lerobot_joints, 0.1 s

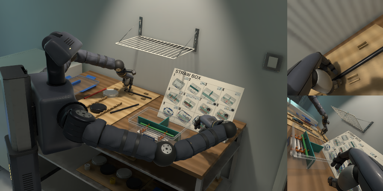R joints 71 37 -51 47 125 -82 -78, 657 -227 916, 9 49 -87, 14 86 50, 26, tips 15 26 124, 24 67 125, 6 67 125, -10 40 66, -22 39 59. L joints 104 59 -123 76 69 -49 61, 640 498 828, 0 0 -100, -85 -52 0, 5, tips 15 -32 124, 16 -61 125, 6 -43 74, -10 -40 66, -21 -39 59. Torso joints 578. Base. Camera -247 -1222 1705, 46 78 -43, 87 -48 6
{"right_j1.pos": 70.5, "right_j2.pos": 37.0, "right_j3.pos": -51.1, "right_j4.pos": 47.1, "right_j5.pos": 125.4, "right_j6.pos": -82.1, "right_j7.pos": -78.2, "right_grip.pos": 27, "right_thumb_x.pos": 14.6, "right_thumb_y.pos": 26.2, "right_thumb_z.pos": 124.3, "right_index_x.pos": 23.6, "right_index_y.pos": 67.1, "right_index_z.pos": 125.4, "right_middle_x.pos": 6.5, "right_middle_y.pos": 67.4, "right_middle_z.pos": 125.2, "right_ring_x.pos": -9.8, "right_ring_y.pos": 40.4, "right_ring_z.pos": 66.1, "right_little_x.pos": -21.7, "right_little_y.pos": 39.4, "right_little_z.pos": 59.5, "left_j1.pos": 104.1, "left_j2.pos": 59.3, "left_j3.pos": -122.5, "left_j4.pos": 75.7, "left_j5.pos": 69.1, "left_j6.pos": -49.2, "left_j7.pos": 60.8, "left_grip.pos": 6, "left_thumb_x.pos": 15.0, "left_thumb_y.pos": -31.9, "left_thumb_z.pos": 124.2, "left_index_x.pos": 15.8, "left_index_y.pos": -61.0, "left_index_z.pos": 125.3, "left_middle_x.pos": 5.9, "left_middle_y.pos": -43.3, "left_middle_z.pos": 74.3, "left_ring_x.pos": -9.8, "left_ring_y.pos": -40.2, "left_ring_z.pos": 66.0, "left_little_x.pos": -21.0, "left_little_y.pos": -39.3, "left_little_z.pos": 59.4, "t1.pos": 578.5, "forward.pos": 0.0, "left.pos": 0.0, "turn_left.pos": 0.0}

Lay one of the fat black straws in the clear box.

{"right_j1.pos": 70.6, "right_j2.pos": 36.9, "right_j3.pos": -51.1, "right_j4.pos": 46.9, "right_j5.pos": 125.4, "right_j6.pos": -82.1, "right_j7.pos": -78.3, "right_grip.pos": 28, "right_thumb_x.pos": 14.8, "right_thumb_y.pos": 26.0, "right_thumb_z.pos": 124.3, "right_index_x.pos": 24.1, "right_index_y.pos": 67.7, "right_index_z.pos": 125.7, "right_middle_x.pos": 6.5, "right_middle_y.pos": 67.8, "right_middle_z.pos": 125.2, "right_ring_x.pos": -9.8, "right_ring_y.pos": 40.6, "right_ring_z.pos": 65.8, "right_little_x.pos": -21.5, "right_little_y.pos": 39.4, "right_little_z.pos": 59.5, "left_j1.pos": 103.4, "left_j2.pos": 59.2, "left_j3.pos": -122.5, "left_j4.pos": 75.6, "left_j5.pos": 68.5, "left_j6.pos": -48.7, "left_j7.pos": 61.5, "left_grip.pos": 5, "left_thumb_x.pos": 15.2, "left_thumb_y.pos": -31.8, "left_thumb_z.pos": 124.2, "left_index_x.pos": 15.8, "left_index_y.pos": -60.9, "left_index_z.pos": 125.1, "left_middle_x.pos": 5.7, "left_middle_y.pos": -43.2, "left_middle_z.pos": 74.2, "left_ring_x.pos": -9.9, "left_ring_y.pos": -40.4, "left_ring_z.pos": 66.6, "left_little_x.pos": -21.3, "left_little_y.pos": -39.3, "left_little_z.pos": 59.2, "t1.pos": 578.5, "forward.pos": 0.0, "left.pos": 0.0, "turn_left.pos": 0.0}
